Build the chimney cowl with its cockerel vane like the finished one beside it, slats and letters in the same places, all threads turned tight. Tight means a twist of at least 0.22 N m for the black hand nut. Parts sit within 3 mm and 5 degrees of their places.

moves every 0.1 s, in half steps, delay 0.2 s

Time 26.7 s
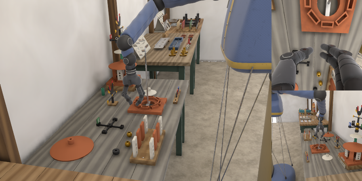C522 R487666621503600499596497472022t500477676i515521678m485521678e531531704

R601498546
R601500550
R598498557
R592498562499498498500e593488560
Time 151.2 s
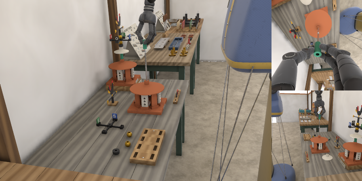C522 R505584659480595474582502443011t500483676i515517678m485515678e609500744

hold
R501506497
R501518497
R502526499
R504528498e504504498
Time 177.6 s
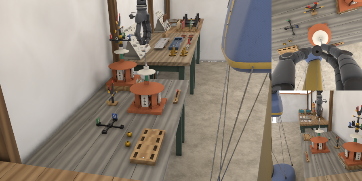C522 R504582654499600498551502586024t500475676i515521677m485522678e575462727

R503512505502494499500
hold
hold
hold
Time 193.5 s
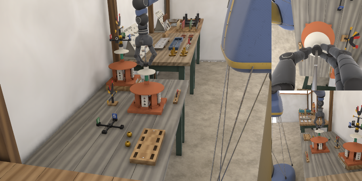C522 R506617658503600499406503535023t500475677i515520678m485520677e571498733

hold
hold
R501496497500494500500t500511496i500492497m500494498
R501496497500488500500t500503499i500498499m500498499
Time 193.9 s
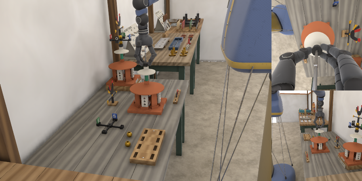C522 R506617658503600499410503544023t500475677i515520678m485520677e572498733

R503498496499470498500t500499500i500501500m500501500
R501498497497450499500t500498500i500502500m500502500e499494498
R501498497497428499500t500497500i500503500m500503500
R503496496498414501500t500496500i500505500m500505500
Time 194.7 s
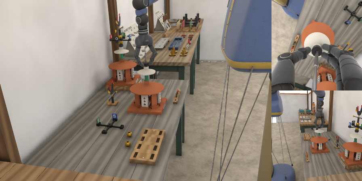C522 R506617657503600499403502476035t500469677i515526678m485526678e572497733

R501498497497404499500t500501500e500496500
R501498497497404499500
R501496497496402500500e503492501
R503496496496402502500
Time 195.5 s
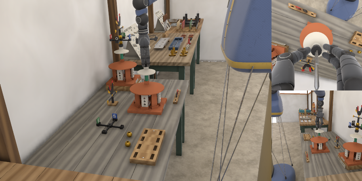C522 R506617658503600499509498400037t500469676i515529678m485529678e571494733

R501496497496404500500e502494499
R501496497496404500500
R501496497496404502500
R504498498498404501500e500494500
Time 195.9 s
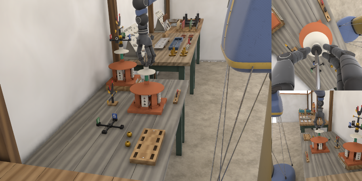C522 R506617658503600499571497430037t500469676i515529678m485529678e570492732

R504498498498404501500
R501498497498404501500
R501498497496404502500e501494497
R501496497496404502500
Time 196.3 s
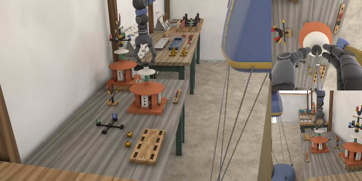C522 R506617658503600499600497492037t500469676i515529678m485529678e569490732

R501494497496404502500
R503496496497404499500e501494502
R501498497497404499500
R501498497498404501500e499492498
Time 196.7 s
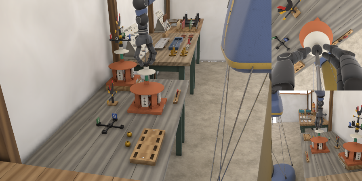C522 R505617657503600499581499559037t500469676i515529678m485529678e569489731

R504498498496404502500
R504496498496404502500e504492500
R501496497496402500500
R501496497497404499500
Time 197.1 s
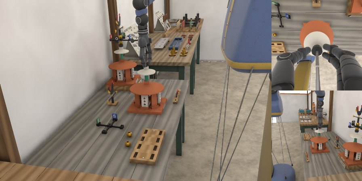C522 R506617657503600499524500597037t500469676i515529678m485529678e569487731

R501498497498404501500e499492498
R501496497496406502500
R501496497498434501500
R504498498500474500500
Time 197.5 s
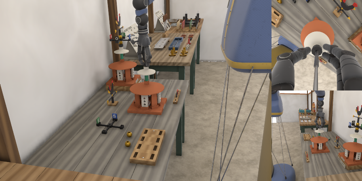C522 R505617657503600499447502585037t500469676i515529678m485529678e568484730

hold
hold
R501496497500502500500t500502500i500497500m500498500
R501496497500504500500t500504500i500495500m500496500
R503498496500508500500t500504500i500495500m500496500
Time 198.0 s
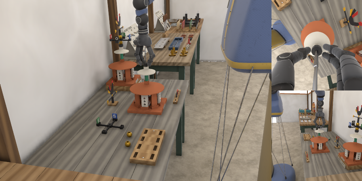C522 R506617658503600499431502573037t500469676i515529678m485529678e568484730

R503498496500516500500t500504500i500495500m500496500
R501498497502532499500t500499500i500495500m500496500
R501498497502550499500i500495500m500496500e501504502
R501496497503572501500i500495500m500501500
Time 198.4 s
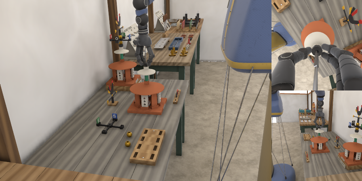C522 R506617657503600499436503577029t500473676i515524678m485525678e568484730

R503496496504590500500t500504499i500498499m500498499
R504498498504598498500t500510497i500495497m500494498e505514504
R504498498504600498500t500515496i500490496m500490497
R505496497504600500500t500514496i500489496m500490497e507510505
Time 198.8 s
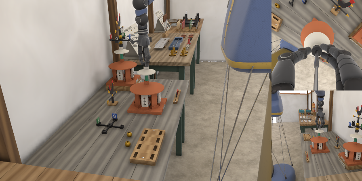C522 R505617657503600499481501598028t500472676i515520679m485524678e568486730

R504496495504600500500
R504496495504600500500i500489496m500490497e505512504
R505496497504600500500
R504496495504600500500e505510504
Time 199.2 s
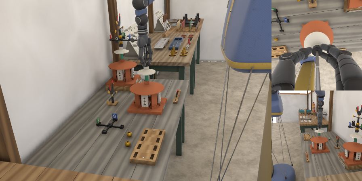C522 R505617658503600499551499586023t500475676i515520678m485522677e569487731

R504496495504600498500
R504496495502600499500e506510503
R505496493504600500500
R503496494504600500500
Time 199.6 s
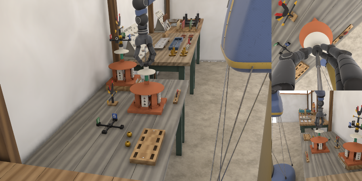C522 R505617658503600499595498530023t500475676i515520678m485522677e569489731

R503496494504600498500e505512504
R503496494502600499500
R502496492504600498500e501508502
R501496493504600498500
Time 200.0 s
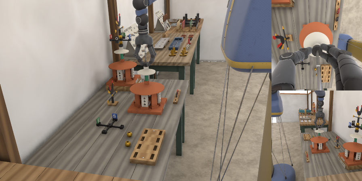C522 R505617658503600499591497458023t500475676i515520678m485522677e570491732

R501496493504600498500e501508502
R501496493503600501500
R501498493503600501500
R499496494502602499500e503510501
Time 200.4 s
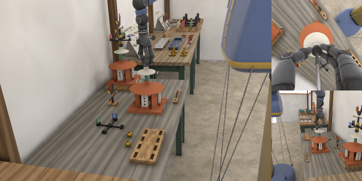C522 R506617658503600499540498408023t500475676i515520678m485521677e570493732

R499496494504602498500
R499496494504600498500
R500496496503600501500t500515495i500491497m500493498e509508504
R500496496503600501500
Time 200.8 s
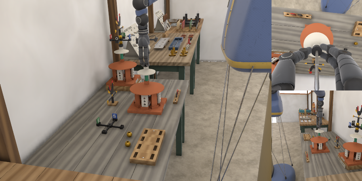C522 R506617658503600499468500405023t500474676i515519677m485521677e570495732

R500496496503600501500
R498498496504600498500e501510502
R501498497504600498500
R501496497504600500500e506510503
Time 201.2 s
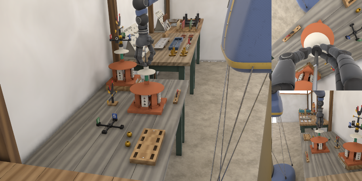C522 R506617657503600499413502451023t500474676i515519677m485521677e571497733

R501496497504600500500
R501498497502588499500e506504503
R501498497502552499500
R501496497500518500500
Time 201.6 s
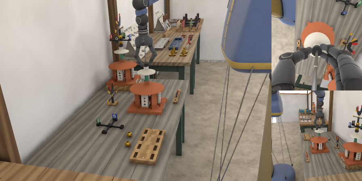C522 R506617657503600499402503521023t500474676i515519677m485521677e571498733

R501496497500502500500t500512496i500493498m500494498
Rt500510497i500495499m500495499
Rt500507498i500497499m500497499
R503498496500496500500t500502500i500499500m500499500
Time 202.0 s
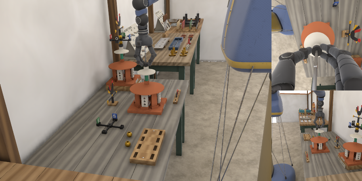C522 R505617657503600499410503544023t500474676i515519677m485521677e571498733

R503498496500486500500t500499500i500501500m500501500
R501498497500466500500t500498500i500502500m500502500
R501498497497446499500t500497500i500503500m500503500
R504498498497426499500t500496500i500504500m500504500
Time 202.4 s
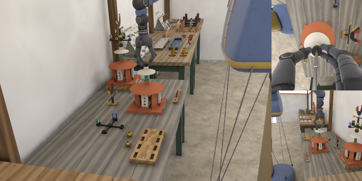C522 R505617657503600499408503539026t500473677i515520678m485522678e571498733

R504496498498410501500e503492501
R503496496496404502500t500499500i500505500m500503500
R501496497496404502500i500504500
R502498499497404499500e500496500
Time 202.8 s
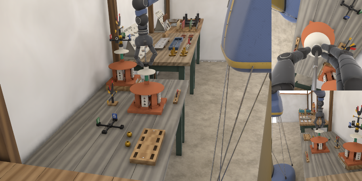C522 R506617657503600499402503481034t500469677i515525678m485527678e571497733

R502498499497402499500i500502500m500501500
R501496497496402502500e501492497
R503496496496404502500
R503496496496404502500
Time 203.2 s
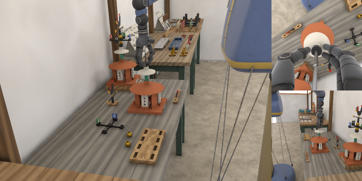C522 R505617658503600499431501427037t500469677i515528678m485528678e571496733

R501496497498404501500e500496500
R501498497498404501500
R501496497497404499500e496492497
R504498498497404499500
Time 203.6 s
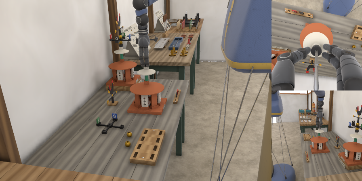C522 R506617657503600499495499400037t500469677i515529678m485528678e571494733

R501496497496404502500e502492499
R503498496496404502500
R501496497496404502500
R501496497498404501500e499494498
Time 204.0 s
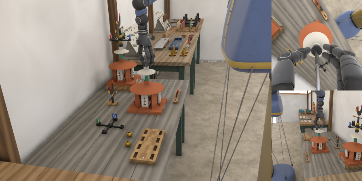C522 R506617658503600499561497421037t500469677i515529678m485529678e570492732

R501496497498404501500
R501496497498404501500
R502498499496404500500e502494499
R504498498496404500500
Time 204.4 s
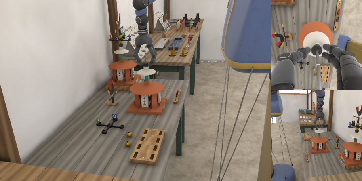C522 R505617657503600499598497479037t500469677i515529678m485529678e569491731

R501496497496404502500
R504498498498404501500e499494498
R502498499498404501500
R501496497496404502500e502492499
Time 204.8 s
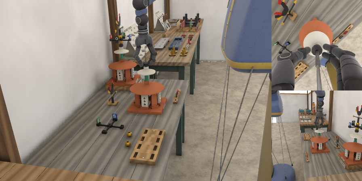C522 R505617657503600499588498547037t500469677i515529678m485529678e569489731

R501496497496404500500
R503496496497404499500
R503498496498404501500e499494498
R501496497496404502500
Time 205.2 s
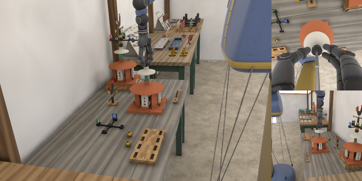C522 R505617658503600499537500593037t500469677i515529678m485529678e569487731

R502496499496404500500e505490502
R502496499496402500500
R501496497498410501500
R503498496498444501500
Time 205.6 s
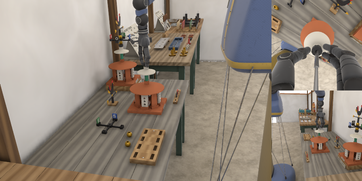C522 R506617658503600499460502591037t500469677i515529678m485529678e568484730

hold
hold
Rt500502499i500499500
Rt500506499i500495500m500496500
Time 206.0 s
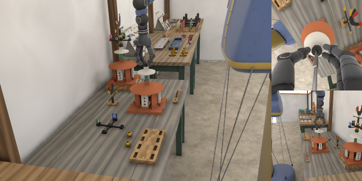C522 R506617658503600499431503572037t500469677i515529678m485529678e568484730

R501498497500504500500t500506500
R501498497502510499500i500495500m500496500
R501496497502516499500t500499500i500495500m500496500
R501496497503532501500i500495500m500496500e504500503
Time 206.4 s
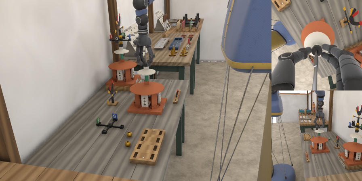C522 R506617657503600498433503574030t500473677i515525678m485525678e568484730

R502498499503550501500i500495500m500501500
R504498498503572501500t500501500i500499500m500501500
R504498498502590499500t500510497i500494498m500494498e507512505
R503496496502600499500t500518494i500488495m500486496
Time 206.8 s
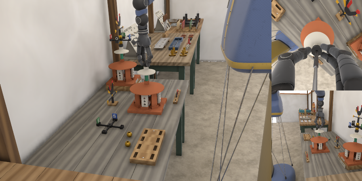C522 R505617658503600499456502590028t500471677i515520678m485524678e568484730

R503496496504600500500t500524491i500482493m500482494
R503496496504600500500t500522491i500482493m500485495e505512504
R503496496504600500500t500522491i500481493m500485495
R504496498504600498500
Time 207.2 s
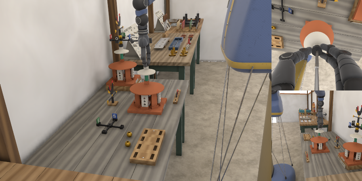C522 R505618658503600499526500597022t500475676i515520678m485520677e569487731

R504496498504600498500m500484494e508510507
R504496498504602500500
R503496496504600500500e504508503
R503496496504600500500
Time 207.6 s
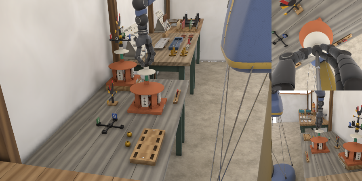C522 R505618658503600499584498555022t500475676i515520678m485520677e569489731

R503496496504600498500
R504496495504600498500e505510504
R504496495504602500500
R502496495504602500500e505508504
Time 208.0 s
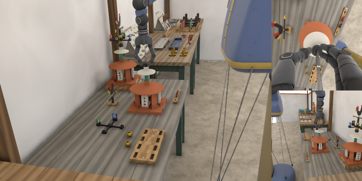C522 R505618658503600499599497485022t500475676i515520678m485520677e570491732

R502496495504600498500
R502496495502600499500e506510503
R502496495502600499500
R502496495504600498500
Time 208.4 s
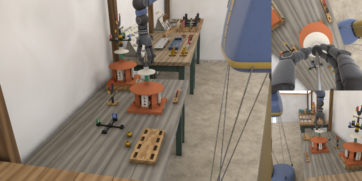C522 R506618658503600499563498422022t500475676i515519678m485520677e570492732

R502496495504600498500e500508500
R502496495504602500500
R500496496504600500500
R500496496504600498500e501508502
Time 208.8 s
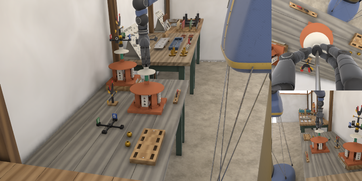C522 R506618658503600499486499401022t500475676i515519678m485520677e571495733

R500496496502600499500
R500496496503600501500e505508502
R501496497504600500500
R501496497504600498500e504506503
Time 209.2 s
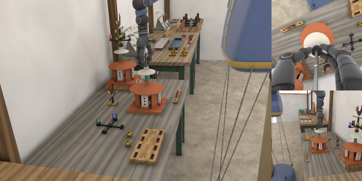C522 R506618658503600499429501429022t500475676i515519678m485520677e571496733

R501496497504600498500
R501496497504602498500
R501496497504602500500e503510501
R503496496504588500500
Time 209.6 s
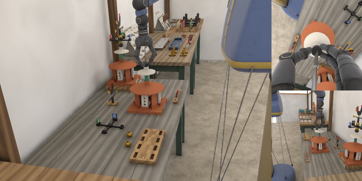C522 R506618658503600499400503495022t500475676i515519678m485520677e571497733

R503496496502552499500
hold
Rt500519493i500485494m500488496
Rt500516494i500487495m500491497
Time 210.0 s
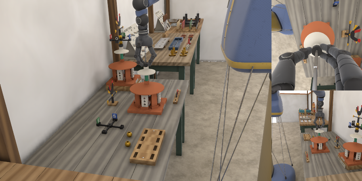C522 R505618658502600499410503544022t500475676i515519678m485520677e572499733

hold
hold
Rm500490497
R504496498
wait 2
R503496496500496500500t500511497i500491497m500493498
R503496496499490498500t500503499i500498499m500498499
R504496498499472498500t500499500i500501500m500501500
